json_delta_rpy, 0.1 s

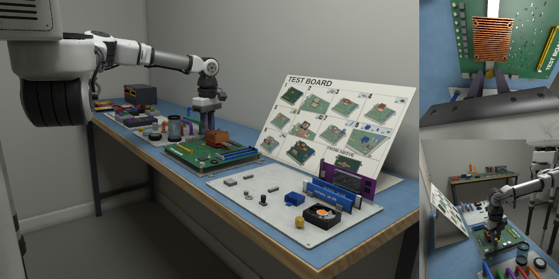R 760 291 62, 0 0 -100, -96 -27 0, 25. Base. Camera 147 -606 353, 55 79 -29, 82 -57 1

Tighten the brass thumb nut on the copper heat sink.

{"arm": {"position": {"x": -0.5, "y": 0.3, "z": -0.1}, "rotation": {"roll": -0.1, "pitch": -0.1, "yaw": 11.7}}}
